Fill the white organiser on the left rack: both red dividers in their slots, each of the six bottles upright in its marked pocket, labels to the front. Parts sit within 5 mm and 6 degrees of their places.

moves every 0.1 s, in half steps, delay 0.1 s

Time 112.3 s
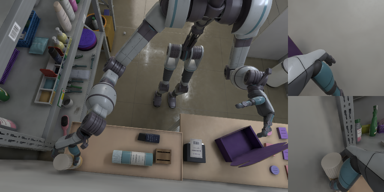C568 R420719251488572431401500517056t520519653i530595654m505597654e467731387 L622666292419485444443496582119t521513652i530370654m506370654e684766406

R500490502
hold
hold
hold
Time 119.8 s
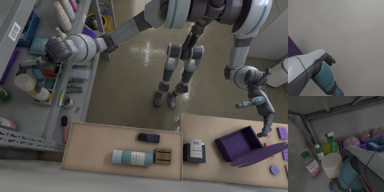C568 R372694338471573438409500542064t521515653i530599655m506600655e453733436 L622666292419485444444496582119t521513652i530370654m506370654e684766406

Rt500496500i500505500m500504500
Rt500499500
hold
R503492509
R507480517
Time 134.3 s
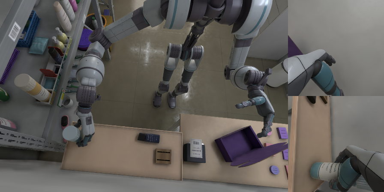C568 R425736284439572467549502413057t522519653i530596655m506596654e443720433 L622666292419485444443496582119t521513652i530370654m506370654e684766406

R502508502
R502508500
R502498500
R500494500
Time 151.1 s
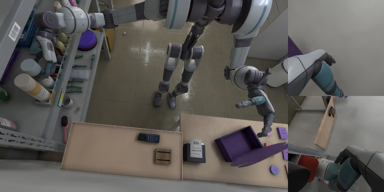C568 R375695359436549441568501427061t522516654i530598655m506597655e454723478 L622666292419485444444496582119t521513652i530370654m506370654e684766406

Rt499498500i500503500m500503500
R502500500502500500500t499495500i500507500m500507500
Rt499491499i500509500m500509500
R500500500t500493500i500506500
Rt500497500
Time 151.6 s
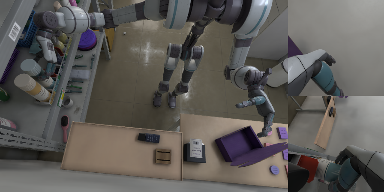C568 R376695359436549441568502427075t521510653i530606655m506605655e453723478 L622666292419485444443496582119t521513652i530370654m506370654e684766406

hold
R502498502
R512492510t500501500
R525484521
R537476531
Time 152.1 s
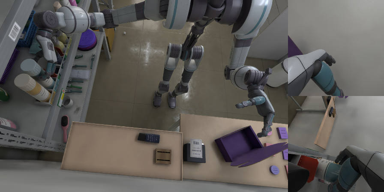C568 R376695359436549441568502427078t521509654i530607655m506607655e454723479 L622666292419485444443496582119t521513652i530370654m506370654e684766406

R549472533
R563482521
R575498501498502498500t500501500i499498500m500498500
R585520476501506494500t500505500i499495500m500494500
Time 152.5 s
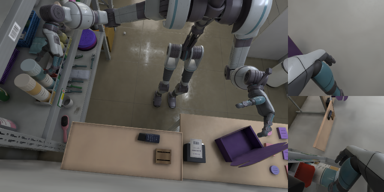C568 R386690365435549441568502426078t521509653i530607655m506607655e458725483 L622666292419485444444496582119t521513652i530370654m506370654e684766406

R593532457502510488500t500508500i500492500m500491500
R595538446503514484500t500510500i500496500m500495500
R592540441503516480500t500504500i500495500m500495500
R590542439506518479500t500503500i500496500
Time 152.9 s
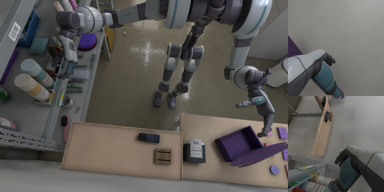C568 R404696358435554447562498422064t521516654i530600655m506599655e463729485 L622666292419485444443496582119t521513652i530370654m506370654e684766406

R590542439506518477500i500498500
R588540436506518477500t501511499i500492499m500495499
R589538434506518477500t500502500i500499500m500499500
R589536434506518475500t500506499i500495499m500497499
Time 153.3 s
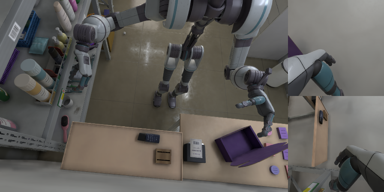C568 R422705346437566458550493414056t522520653i530596655m506596655e461731480 L622666292419485444443496582119t521513652i530370654m506370654e684766406

R587536434506518475500t499496500i500503500m500502500
R587534432506518475500e475502424
R587534432508518475500e472500416
R587530430508516475500t500498500e471494410
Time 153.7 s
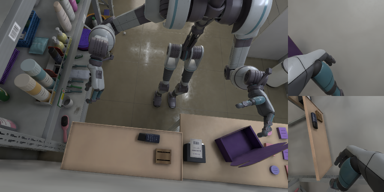C568 R441713333444578470536491407053t521522653i530595654m506596654e456731467 L622666292419485444443496582119t521513652i530370654m506370654e684766406

R587530430511516473500e472492404
R587526430511518473500e478492395
R587528430511518473500e489498390
R587528430513518474500e502506385
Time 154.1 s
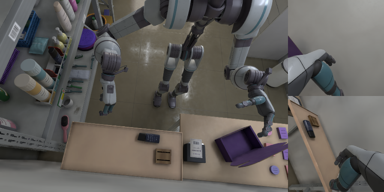C568 R459719320456588483522493403056t521520653i530596654m506596654e450729447 L622666292419485444443496582119t521513652i530370654m506370654e684766406

R587526430513518472500
R587526430513520472500
R587528430513520474500
R587528430515518474500
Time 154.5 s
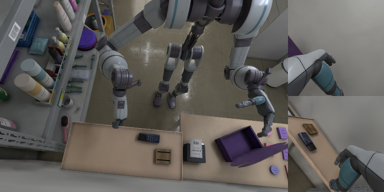C568 R478725306471596498508500400056t521520653i530596654m506596654e453731423 L622666292419485443443496582119t521513652i530370654m506370654e684766406

R585528430515518474500
R585530430515520472500
R583534431515520474500e579532406
R578538439512516480500e574530426
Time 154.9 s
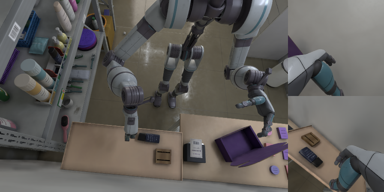C568 R496731293490599511494511401056t521520653i530596654m506596654e466737400 L622666292419485443443496582119t521513652i530370654m506370654e684766406

R568540449506510487500e562524448
R548536468503506492500
R527530484
R511520496
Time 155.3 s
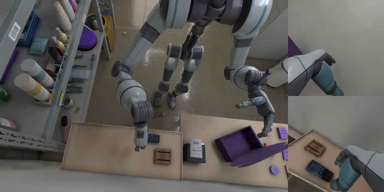C568 R511739283502598519487519403056t521520653i530596654m506596654e478742388 L623666292419485444443496582119t521513652i530370654m506370654e684766406

hold
hold
hold
hold
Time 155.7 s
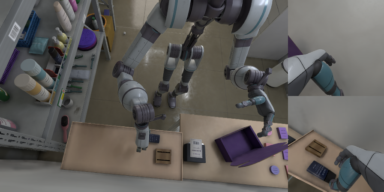C568 R512742282502598518487519403056t521520653i530596654m506596654e480743388 L622666292419485444443496582119t521513652i530370654m506370654e684766406

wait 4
R498500500
hold
hold
R500502502
R502512502
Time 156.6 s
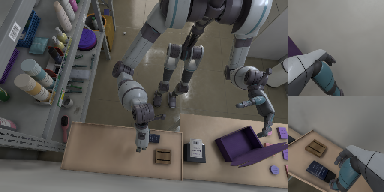C568 R512742282502598518487518403056t521520653i530596654m506596654e479743388 L622666292419485444444496582119t521513652i530370654m506370654e684766406

R504524503
R505538505
R505544507
R503544509
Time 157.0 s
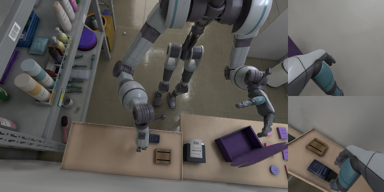C568 R512746283502598518487519403056t521520653i530596654m506596654e480744391 L622666292419485444444496582119t521513652i530370654m506370654e684766406

R501540506
R501532506
R501524504
R500512502
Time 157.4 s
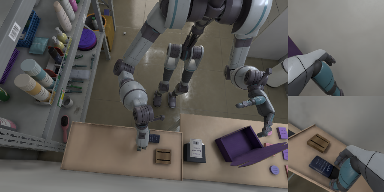C568 R513754284502598518487519403056t521520653i530596654m506596654e480747395 L622666292419485444444496582119t521513652i530370654m506370654e684766406

R500504500
hold
Rt500502500i500499500m500498500
Rt500505500i500495500m500495500
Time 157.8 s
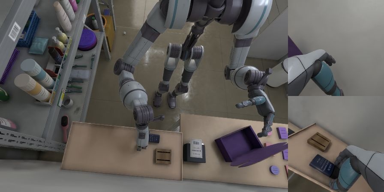C568 R513756284502598518487518403056t521520653i530596654m506596654e480748396 L622666292419485444444496582119t521513652i530370654m506370654e684766406

hold
Rt500504500i500496500m500495500
Rt500504500i500496500m500495500
Ri500496500m500495500
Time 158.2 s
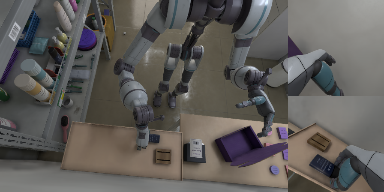C568 R513756284502598518487518403046t521525653i530591654m506591654e480748396 L622666292419485444443496582119t521513652i530370654m506370654e684766406

Rt500503500i500496500m500495500
Rt500505500i500498500m500499500
Rt501518496i500491498m500496498
Rt502530492i500483496m500492497
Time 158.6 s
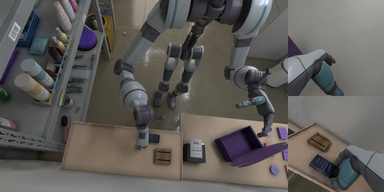C568 R513756284502598518487518403043t521526653i530589655m506588655e480748396 L622666292419485444444496582119t521513652i530370654m506370654e684766406

Rt503532491i500481495m500490497
R500492500t503532491i500478495m500488497
R500484500
R500472500i499478494m501488496
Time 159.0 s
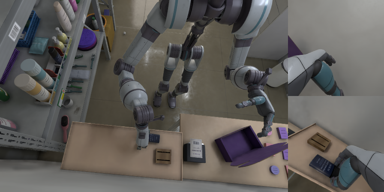C568 R513755284502598518487518403039t521528653i530588655m505587654e480748396 L622666292419485444443496582119t521513652i530370654m506370654e684766406

R500464500i499479494
R500456500
R500458500
R500462500
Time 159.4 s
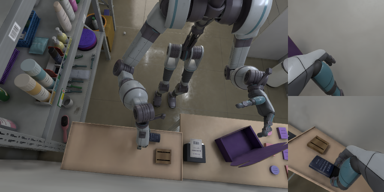C568 R513748285502598518487518403039t521528653i529588655m506587654e480746393 L622666292419485444443496582119t521513652i530370654m506370654e684766406

R500466500
R500478500
hold
hold
